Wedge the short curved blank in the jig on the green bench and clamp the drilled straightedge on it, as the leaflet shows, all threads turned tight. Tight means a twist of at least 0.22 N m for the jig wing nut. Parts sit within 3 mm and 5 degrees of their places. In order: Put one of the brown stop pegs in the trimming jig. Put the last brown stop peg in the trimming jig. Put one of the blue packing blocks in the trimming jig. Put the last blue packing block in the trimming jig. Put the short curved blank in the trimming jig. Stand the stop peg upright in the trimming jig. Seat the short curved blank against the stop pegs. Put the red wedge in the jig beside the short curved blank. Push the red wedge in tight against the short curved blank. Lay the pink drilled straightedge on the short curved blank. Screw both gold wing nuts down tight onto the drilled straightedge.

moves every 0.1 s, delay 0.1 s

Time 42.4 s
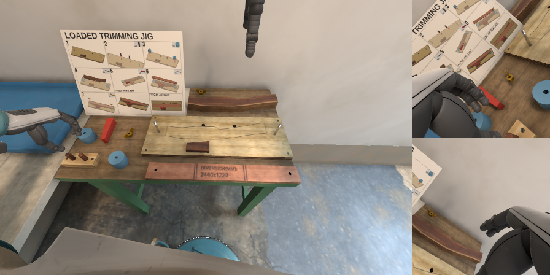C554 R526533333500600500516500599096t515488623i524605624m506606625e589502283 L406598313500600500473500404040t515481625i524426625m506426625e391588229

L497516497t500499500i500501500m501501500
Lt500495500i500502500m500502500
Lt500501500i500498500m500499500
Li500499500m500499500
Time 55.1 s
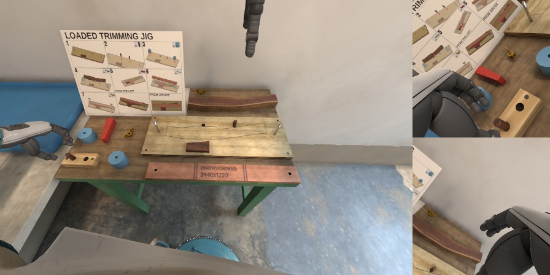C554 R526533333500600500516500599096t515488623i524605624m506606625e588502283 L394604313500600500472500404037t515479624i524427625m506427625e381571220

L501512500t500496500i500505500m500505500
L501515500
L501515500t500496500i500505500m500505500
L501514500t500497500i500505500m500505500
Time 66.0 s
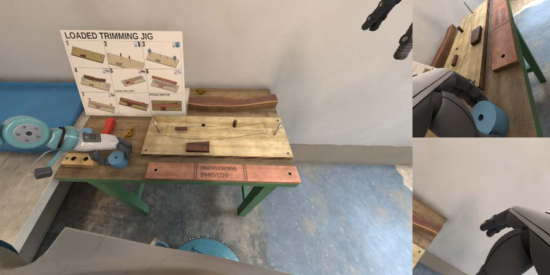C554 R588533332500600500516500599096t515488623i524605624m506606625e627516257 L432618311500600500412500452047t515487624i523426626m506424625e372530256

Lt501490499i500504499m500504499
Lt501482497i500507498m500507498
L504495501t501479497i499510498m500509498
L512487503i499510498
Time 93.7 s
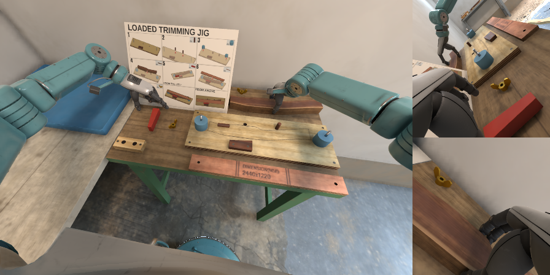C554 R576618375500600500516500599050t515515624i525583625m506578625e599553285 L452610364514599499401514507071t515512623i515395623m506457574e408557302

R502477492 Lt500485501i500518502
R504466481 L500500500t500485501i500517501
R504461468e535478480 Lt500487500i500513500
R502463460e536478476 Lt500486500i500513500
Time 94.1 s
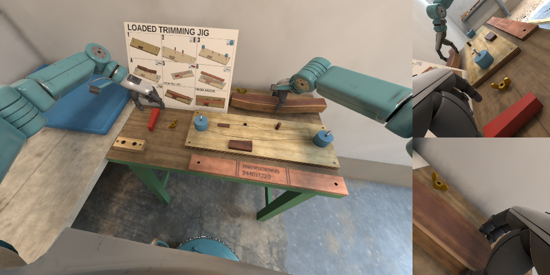C554 R577609369500600500516500599050t515515624i525583625m506578625e609547280 L452610364514599499401514507047t515497624i515413625m506457574e408557302

R497466457500501499500e530481477 Lt500486500i500513500
R489470456t502535490i497479496m501485496e522485481 L500505500t500488500i500507500
R480472459e514487487 L500511500t500491500i500505500
R469479464e503490498 L500515500t500501500
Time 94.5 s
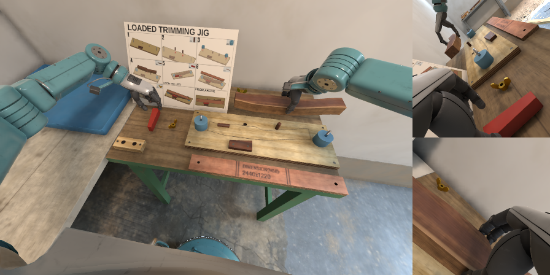C554 R575595351501600501517499598050t515515624i525582625m506578625e619540272 L452612364514599499401514507024t515481624i515426625m506457574e409557302

R460487470499501499500e492494508 L500515501t500495499i500510499m500500498e505503502
R455500478e483500517 L500513500t500498500i500501500m500499500
R456512485e478506520 L500509500t500493499i500505499m500500499
R469522491e482512515 Lt500500501i500497500m500500501
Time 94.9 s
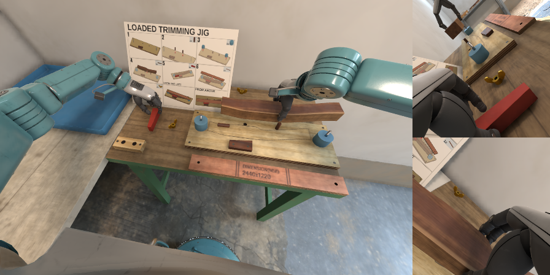C554 R558593340502600500518499598050t514515624i525582625m506578625e614540277 L452617364514599499401514507018t515477624i516431625m506456573e411559303

R484523497e489512508 L500502500t500501500
R494515499t505535490
R498504500 Lt500501500
L500499500
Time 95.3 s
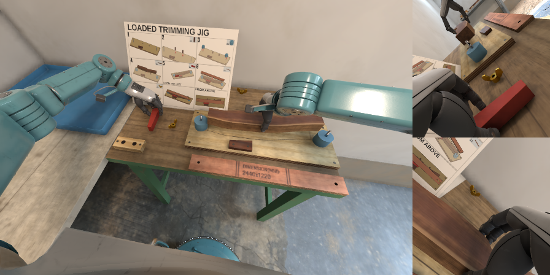C554 R552601338502600500518500598050t515515624i525582625m506578625e611544279 L452618364514599499401514507019t515477624i516429625m506457574e411559303

hold
hold
hold
R500499500 Lt500495500i499503500
R501501500500501499500
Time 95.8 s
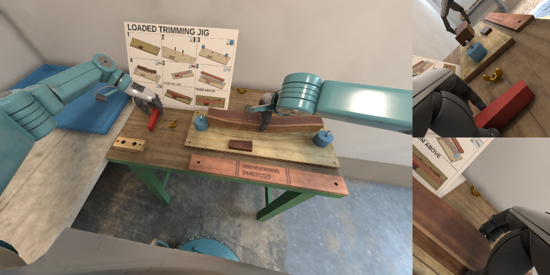C554 R552601338502600500518500598050t516515624i525582625m506578625e611544279 L452618364514599499401514507018t515476624i515430625m506457574e411559303

R501503500499501499500 Lt500495500i500503500
R501503500499501499500 Lt500496500i500504500
R501503500 Lt500496500
R501503500500501500500 Lt500496500i500504500
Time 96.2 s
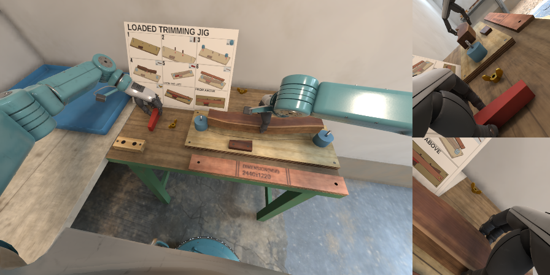C554 R552603338503600498519501598050t516515624i525582625m506578625e610545279 L452618364514599499401514507011t515471624i515433625m506457574e411559303

R500503500 Lt500498499i500502499
R500503500 Lt501491497i502509497m500500498
R500504500 Lt501484495i502516495m500500497
R500504499 Lt501482494i502517495m500500497
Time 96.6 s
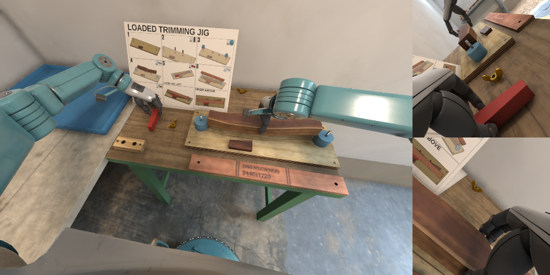C554 R552605339503600498520501598050t516515624i525582625m506578625e610546279 L452618364514599499401514507008t516469624i516435624m506457572e411559303

R500504499 Lm500500497
R500503500 Lt502482494m500500497
R500503501 Li503517495m500500497
R499503501 Lm500500497
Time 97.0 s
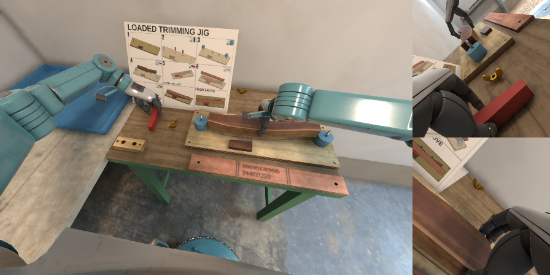C554 R552607339503600498520501598050t516515624i525582625m506578625e610547279 L452618364514599499401514507008t515469624i515435625m506456568e411559303

R499503501
R500503501 Lm500500497
R500503500
R500503500
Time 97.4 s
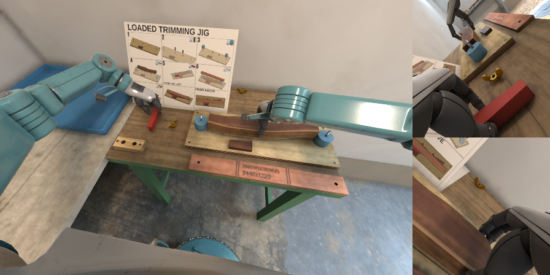C554 R552610339503600498520501598050t516515624i525582625m506578625e609548279 L452618364514599499401514507008t515469624i516436625m506456565e411559303

R500503501 Lm500499498
R500504501
R500505500
R500506500
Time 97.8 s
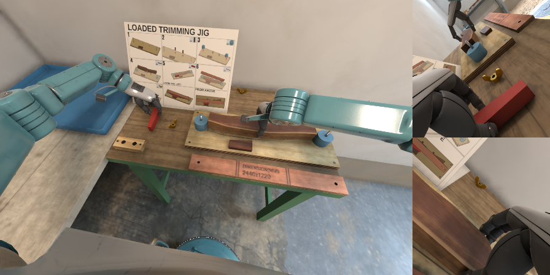C554 R552611340503600499520500598050t516515624i524582625m506578625e609549280 L452618364514599499401514507008t515469624i516436625m506455563e411559303

R500499500500500500500
R500498498
hold
hold
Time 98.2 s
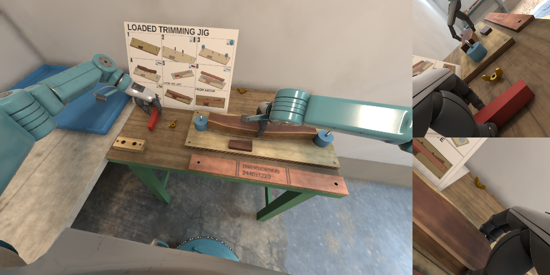C554 R552610339503600499520500598050t516515624i524582625m506578625e609549279 L452618364514599499401514507008t515469624i516435625m506455563e411559303

hold
hold
R500495499499500499500
R500490499
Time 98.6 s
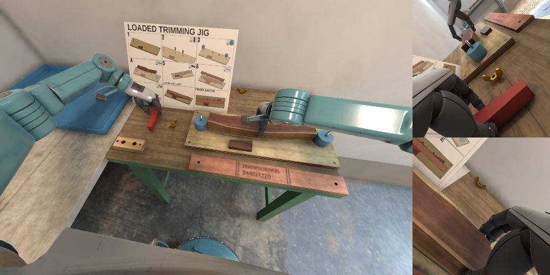C554 R553610339503600498520501598050t516515624i524582625m506578625e609549279 L452618364514599499401514507008t515469624i516435625m506455563e411559303

R500486500
R500486500
R500487500
R500487500
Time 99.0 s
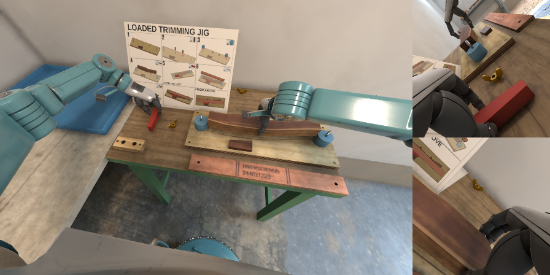C554 R552605339503600498520501598050t516515624i524582625m506578625e610547279 L452618364514599499401514507008t515469624i516435625m506455563e411559303

R500487500
R500488500
hold
R500496500
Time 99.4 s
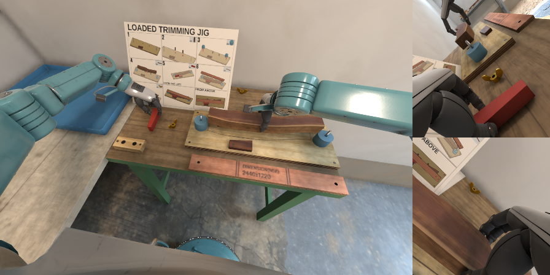C554 R553601339503600498520501598050t516515624i524582625m506578625e610545279 L452618364514599499401514507008t515469624i516435625m506455563e411559303

R500498500
hold
hold
R499500499
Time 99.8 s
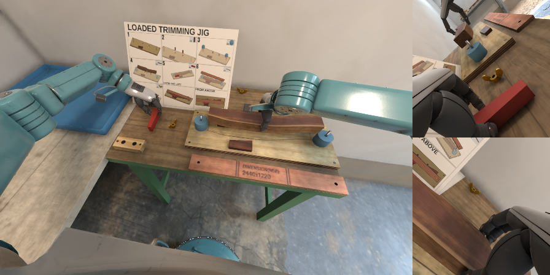C554 R553601339503600498520501598050t516515624i524582625m506578625e610545279 L452618364514599499401514507008t515469624i516435625m506455563e411559303

R499501499500500499500
R499501498
R499501498500499499500
R499503499
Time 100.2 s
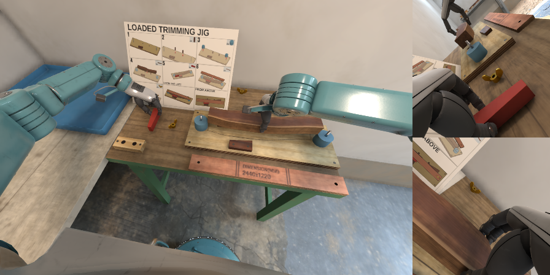C554 R552603339505600498520501598050t516515624i524582625m506578625e610546280 L452618364514599499401514507008t515469624i516435625m506455563e411559303

R500503500
R500503500
R500503500
R500504500
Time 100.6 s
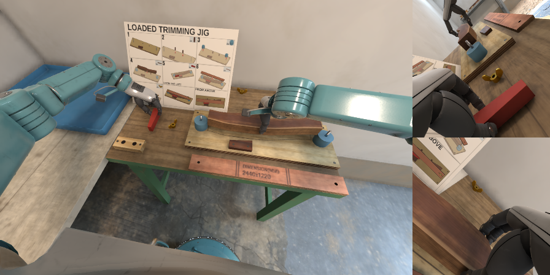C554 R552605339505600498519501598050t516515624i524582625m506578625e609547280 L452618364514599499401514507008t515469624i516435625m506455563e411559303

R500503500
R499503500
R499503500e497499502
R500504500e498499501
